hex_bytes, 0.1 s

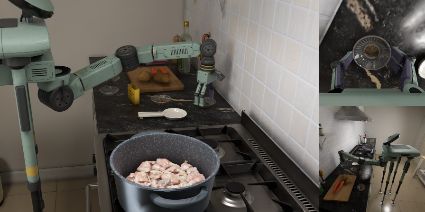R 224 664 1643, 0 100 0, -60 0 -80, 94. Base. Camera 693, 1 39 92, 100 -2 0

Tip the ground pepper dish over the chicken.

7FF7FF7BE80080080043F800800800
